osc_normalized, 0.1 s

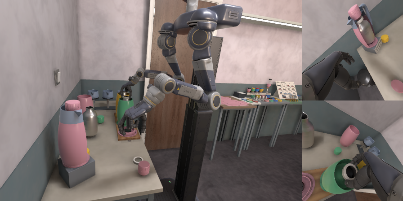R 323 -395 264, 0 0 -100, 76 -64 0, 53, tips 16 11 125, 24 79 125, 6 80 125, -10 42 56, -22 41 51. L 379 304 313, 0 0 -100, -100 -1 0, 64, tips 15 -7 124, 24 -86 125, 7 -86 125, -10 -40 66, -21 -39 60. Base. Camera 493 908 635, -27 -92 -29, -96 26 8

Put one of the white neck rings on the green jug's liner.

[0.000, 0.001, -0.004, 0.000, 0.000, 0.000, 0.20, 0.000, 0.000, 0.000, 0.000, 0.000, 0.000, 0.000, 0.000, 0.000, 0.000, 0.000, 0.000, 0.000, 0.000, 0.000, 0.000, 0.000, 0.000, 0.000, 0.000, 0.000, -0.34, 0.000, 0.000, 0.000, 0.000, 0.000, 0.000, 0.000, 0.000, 0.000, 0.000, 0.000, 0.000, 0.000, 0.000, 0.000, 0.000, 0.000, 0.000]
